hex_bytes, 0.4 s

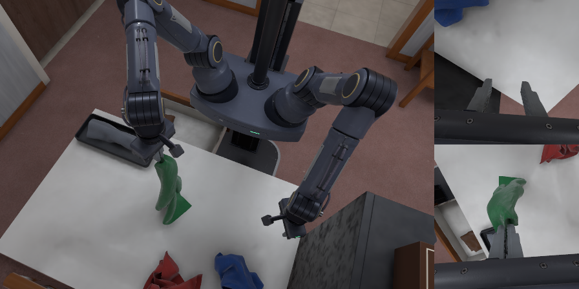R -127 770 372, 0 100 0, -60 0 -80, 3. L 261 988 237, 0 100 0, -15 0 99, 44. Base. Camera 1940, 4 88 47, 100 -5 0

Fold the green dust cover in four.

94364E6047EF7FB68AFFF80080080080080080098B800800800
